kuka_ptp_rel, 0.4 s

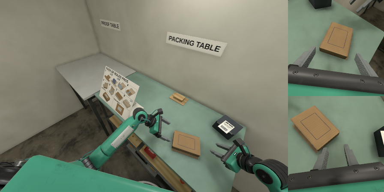R joints -28 42 12 138 50 -64 151, 407 -318 1014, 57 34 -75, 71 -66 24, 40. L joints 15 11 -33 113 -122 77 -41, 456 -65 1015, 3 -81 -58, -100 -5 1, 100. Torso joints 796. Base. Camera 134 15 1592, 71 15 -69, 21 -98 0

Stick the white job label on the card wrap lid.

R: PTP_REL {A1 10.60, A2 -10.02, A3 -6.53, A4 1.11, A5 -23.41, A6 -15.79, A7 0.55}
L: PTP_REL {A1 0.02, A2 -0.01, A3 0.00, A4 0.06, A5 -0.01, A6 0.04, A7 0.06}
